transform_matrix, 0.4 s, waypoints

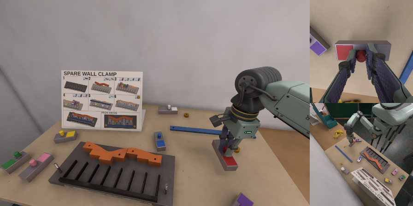R 593 -115 110, 0 -1 -100, 94 34 0, 18. Base. Camera 241 28 481, 80 27 -54, 32 -95 0
matrix: -0.339 0.941 -0.001 0.593 0.941 0.339 -0.006 -0.115 -0.005 -0.003 -1.000 0.110; gripper: 0.018
base: 0.000 0.000 0.000

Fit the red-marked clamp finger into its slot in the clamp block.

matrix: -0.279 0.960 0.004 0.539 0.960 0.279 0.002 0.039 0.001 0.004 -1.000 0.113; gripper: 0.000
